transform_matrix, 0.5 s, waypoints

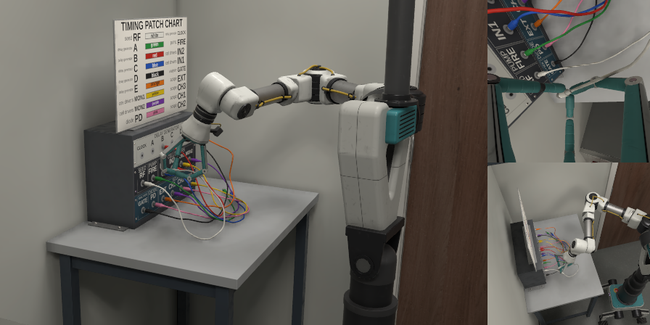R 610 -44 157, 44 11 -89, -66 71 -24, 7, tips 0 -13 167, 6 5 166, -6 6 166. Base. Camera -414 1269 656, 50 -83 -26, -85 -52 2
matrix: -0.604 -0.664 0.441 0.610 -0.697 0.708 0.112 -0.044 -0.386 -0.240 -0.890 0.157; gripper: 0.007; thumb: 0.000 -0.013 0.167; index: 0.006 0.005 0.166; middle: -0.006 0.006 0.166
base: 0.000 0.000 0.000

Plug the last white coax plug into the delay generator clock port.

matrix: -0.322 -0.941 0.101 0.536 -0.924 0.336 0.184 -0.007 -0.207 -0.035 -0.978 0.045; gripper: 0.000; thumb: 0.000 -0.006 0.164; index: 0.006 0.002 0.165; middle: -0.004 0.001 0.164
